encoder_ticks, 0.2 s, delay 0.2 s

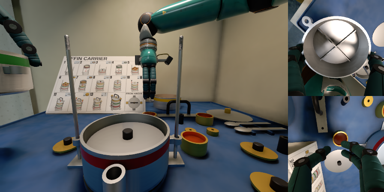R joints 121 64 -91 92 -68 85 70, 522 -183 100, -10 4 -99, -94 33 11, 22, tips 0 -20 146, 12 19 147, -12 19 147. L joints 128 72 -79 115 -65 92 7, 420 153 188, 0 0 -100, 41 -91 0, 126, tips 0 78 144, 12 -76 145, -12 -75 146. Torso joints 413. Base. Head -22 9. Camera 187 -34 152, 92 -36 -16, -37 -93 0
3424,2782,1012,3093,1276,3015,2846,22,0,-20,146,12,19,147,-12,19,147,3501,2865,1154,3360,1305,3097,2123,126,0,78,144,12,-76,145,-12,-75,146,413,0,0,2048,1803,2152

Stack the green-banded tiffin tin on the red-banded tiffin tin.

3426,2784,1013,3095,1276,3016,2846,22,0,-20,146,12,18,147,-12,18,147,3625,2771,1179,3267,1407,3171,2181,121,0,45,152,12,-52,152,-12,-51,152,412,0,0,2048,1803,2152
